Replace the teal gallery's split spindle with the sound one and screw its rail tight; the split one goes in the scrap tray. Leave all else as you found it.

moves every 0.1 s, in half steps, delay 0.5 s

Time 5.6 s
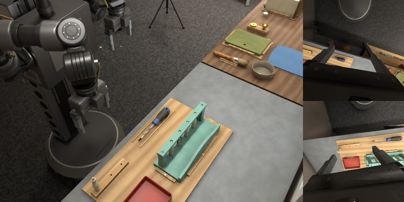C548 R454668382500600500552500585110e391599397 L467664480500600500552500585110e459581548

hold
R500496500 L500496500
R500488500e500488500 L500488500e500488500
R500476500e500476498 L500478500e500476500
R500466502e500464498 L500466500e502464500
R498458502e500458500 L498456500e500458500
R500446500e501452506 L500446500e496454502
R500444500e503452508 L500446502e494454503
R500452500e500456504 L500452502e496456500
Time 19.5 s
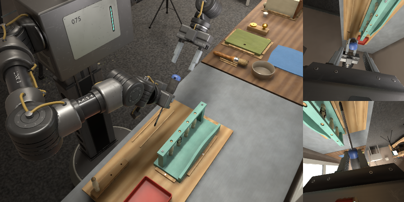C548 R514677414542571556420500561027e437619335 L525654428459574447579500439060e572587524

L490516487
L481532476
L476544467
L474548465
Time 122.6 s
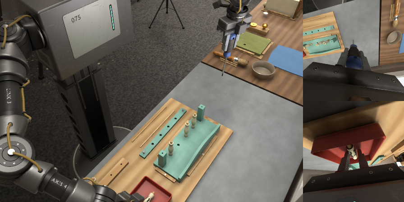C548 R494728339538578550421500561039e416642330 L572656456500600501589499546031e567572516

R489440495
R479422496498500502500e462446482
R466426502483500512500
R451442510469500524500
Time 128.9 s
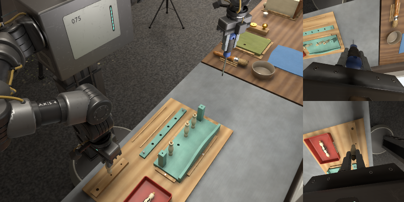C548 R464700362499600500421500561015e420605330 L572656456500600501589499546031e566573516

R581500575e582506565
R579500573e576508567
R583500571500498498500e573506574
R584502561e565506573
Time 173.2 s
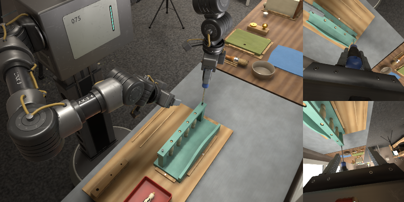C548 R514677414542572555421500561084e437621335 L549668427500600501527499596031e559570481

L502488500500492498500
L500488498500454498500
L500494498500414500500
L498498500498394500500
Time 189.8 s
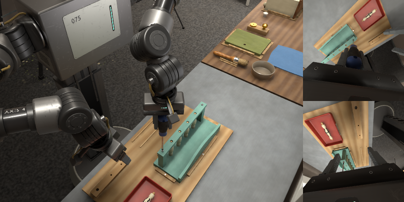C548 R471685360519595524421500561084e401607326 L508667373500600501400500508031e516576434

L498504504498612500500e506500501
L498504504498610500500
L498504502500604500500
L500504500500568500500
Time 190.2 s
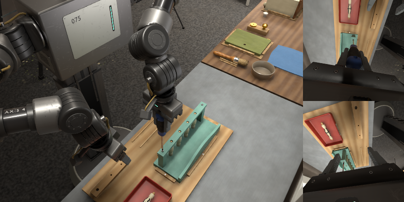C548 R472686360519595524421500561084e401607326 L507667373501600500436500577031e516576434

L498504500
hold
hold
L500496500
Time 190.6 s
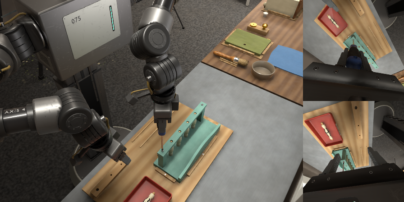C548 R472686360519595524421500561084e401607326 L507667374500600500510500599031e517575435

L502488498500494502500
L502488498500456502500e512508499
L498494498500416500500e520520496
L498500498500394500500
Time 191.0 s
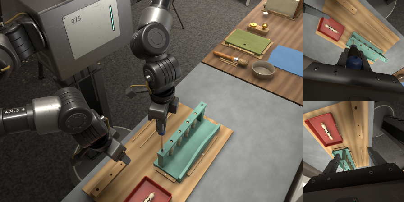C548 R471686360519595524421500561084e401607326 L507667374501600500530500595031e515573435

L500500498500390500500
L502500498500392500500
L502498498500392500500
L502498500500390500500
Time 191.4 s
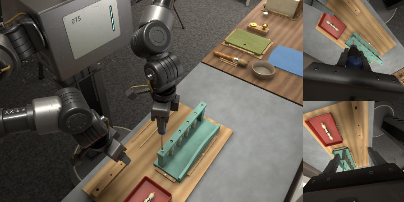C548 R471685360519595524421500561084e401607326 L507665373500600500510500600031e516573435

L502500500500390500500e507518493
L502500500500390500500
L502500500500390500500e500504498
L502500500500390500500e496496500
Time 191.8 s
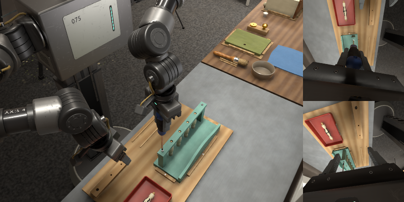C548 R472686360519595524421500561084e401607326 L507666373500600500436500577031e519579434

L502498502500390500500e498496500
L502498502500390500500e502500500
L502500502500392500500e502498502
L502500502500392500500e500498502
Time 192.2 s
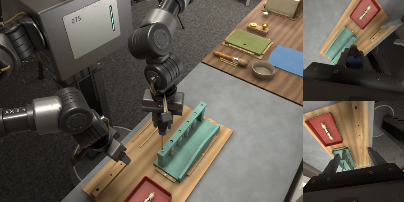C548 R472686360519595524421500561084e401607326 L508666372500600500400500497031e522583432

L502498504500390500500e502500502
L500498504500390500500e504500503
L500500504500390500500e504498503
L500500504500390500500e502498502
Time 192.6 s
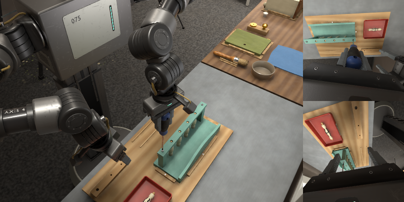C548 R472685360519595524421500561084e401607326 L508665372500600500433500426031e522583432

L502498504500390502500e504498503
L500498504500390502500e502496504
L498500502500390500500e502500502
L496500502500390500500e502502500
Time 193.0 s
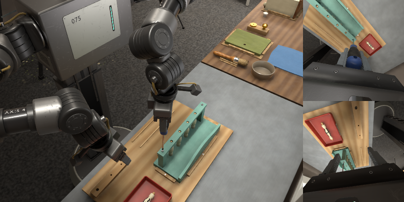C548 R472686360519595525421500561084e401607326 L508665373500600500496500400031e522583433

L496500502500398500500e500498502
L498498502500436500500
L498498502500476500500
hold
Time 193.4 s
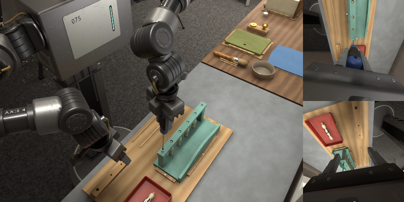C548 R472686360519595525421500561084e401607326 L509665374500600500569500428031e523582433

hold
L502502502500500500500
L502504502
L502508502
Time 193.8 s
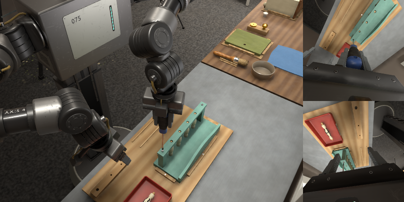C548 R472686360519595525421500561084e401607326 L508665374500600500598500479031e523582433

L500512500500506500500
L502510500500544500500e492492499
L502506500500584498500e484478504
L502506498500606498500
L504506498500610498500
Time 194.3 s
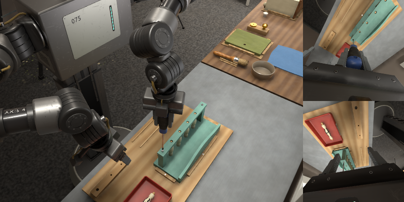C548 R472686360519595524421500561084e401607326 L508666374500600500598500479031e524583433

L502506496500612498500
L502504496500612498500
L501504494500612498500e484490498
L499504494500612498500e494500497
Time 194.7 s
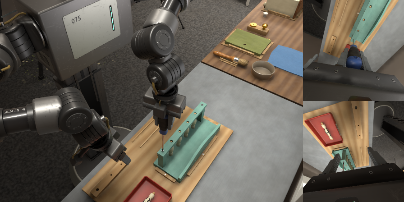C548 R471685360519595524421500561084e401607326 L508667374499600500587500451031e523581434

L500504496498612498500e498504496
L502504496498610500500e500504498
L500504496498612500500e500502498
L500504496498612500500e498500498
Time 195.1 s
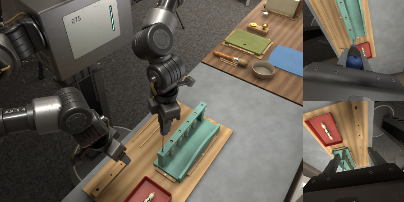C548 R472686360519595524421500561084e401607326 L509667373499600500525500403031e519577434

L496504497498612498500e498498500
L496504498498612498500e500500500
L498504498498610500500e504504500
L496504500498612500500e504504500
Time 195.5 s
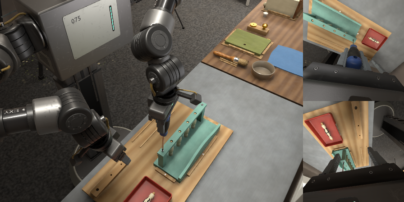C548 R471686360519595524421500561084e401607326 L508667373499600501440500420031e517577434

L496504500498610500500e502500500
L496504502498612500500e502498500
L500504500500610502500e504500502
L496504500500610500500e502502500
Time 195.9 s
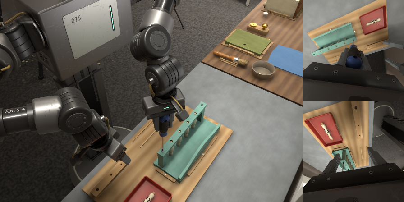C548 R471685360519595524421500561084e401607326 L508667372500600501403501478031e516577434

L498504500500610500500e502500502
L498504502500612500500e502498502
L500504502500612502500e506500503
L498504502500606500500
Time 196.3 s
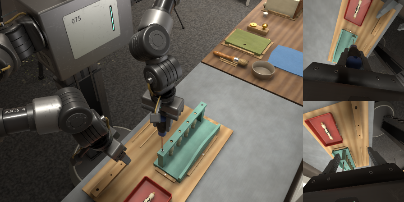C548 R471685360519595524421500561084e401607326 L507667373500600500422500563031e517576434

L498504502500568500500
hold
R500500500
L502504500500502502500
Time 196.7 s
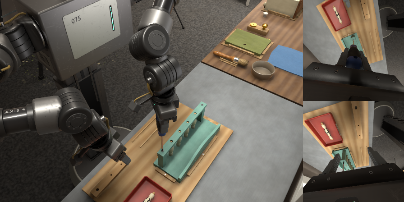C548 R471685360519595524421500561084e401607326 L507667373501600500491500600031e517576434

hold
hold
L500496500
L498488500500492500500
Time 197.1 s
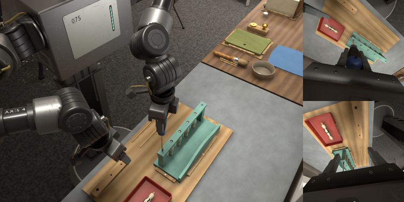C548 R471686360519595524421500561084e401607326 L507667374501600500530500595031e516574435

L498488498500456500500
L500494498500416500500
L500500498500394500500
L502500498500390500500
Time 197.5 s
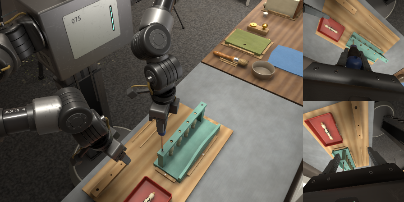C548 R472685360519595524421500561084e401607326 L507667374500600500531500595031e516575435

L502500498500390500500
L502500498500390500500
L500500498500390500500
L502500500500390500500e505516493
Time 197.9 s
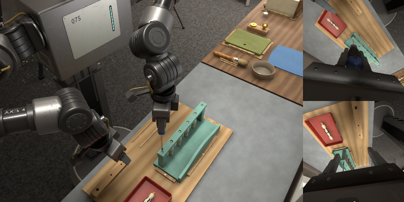C548 R471686360519595524421500561084e401607326 L507666373500600500500500600031e517575435

L504498498500392500500e500506498
L502498500500392500500e498502498
L502500500500390500500e500500500
L504500502500392500500e500498500
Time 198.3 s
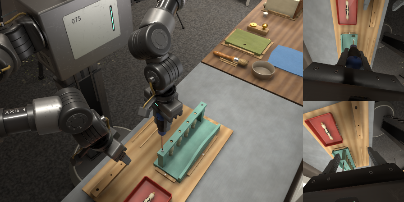C548 R472686360519595524421500561084e401607326 L507666373500600500421500562031e521582433

L504498502500392500500e500496502
L502498502500392500500e504502502
L502500504500392500500e504500502
L502500504500392500500e504498503
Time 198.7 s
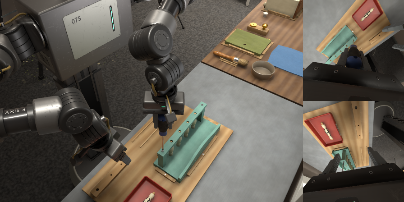C548 R472686360519595524421500561084e401607326 L508666372500600500401500486031e521583432

L502498504500388500500e502498502
L498498504500388500500e502498502
L499500506500390500500e502496502
L498500504500390500500e504502502
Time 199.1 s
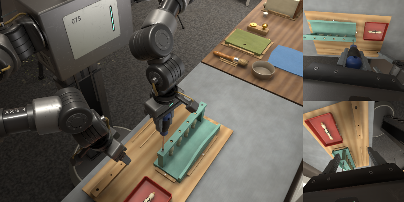C548 R472686360519595524421500561084e401607326 L508666372500600500440500420031e522583433

L502498504500390502500e504502502
L500498504500390502500e502498502
L498498504500390500500e500494502
L496500502500398500500e500498500
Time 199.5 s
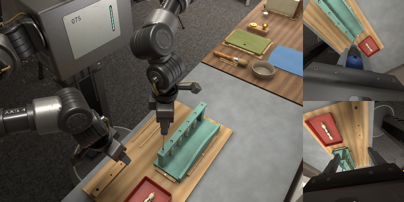C548 R472686360519595524421500561084e401607326 L509666373500600500517500401031e523583433

L496500502500436500500
L498500500500474500500
hold
hold
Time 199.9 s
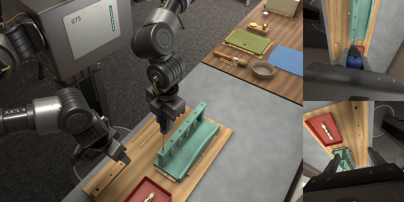C548 R472686360519595525421500561084e401607326 L509666374500600500576500435031e523583433

L500500502
L498502502
L498508502
L500514500500508500500
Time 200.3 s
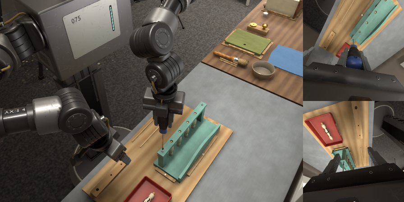C548 R472686360519595524421500561084e401607326 L508666374500600500598500479031e523583433

L502510500500544500500
L504506500500584500500
L504506498500606500500
L502506498500610498500e478476503
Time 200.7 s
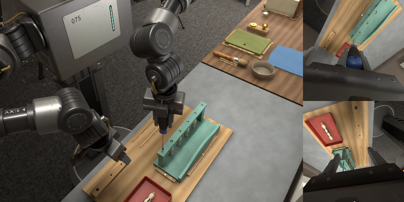C548 R472686360519595524421500561084e401607326 L508666374500600500598500479031e524583433

L502506496500610498500
L502506496500612498500
L500506496500612498500
L500506496500610498500e490496497
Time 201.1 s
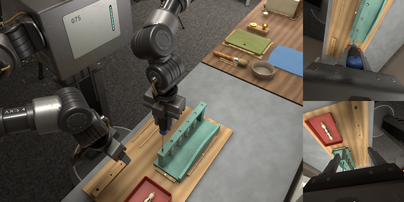C548 R471685360519595524421500561084e401607326 L509667374499600500575500434031e523581434

L498506496500610498500e500506496
L499506494500610500500e500506496
L500506496500612500500e498502498
L498506498498612500500e502502500
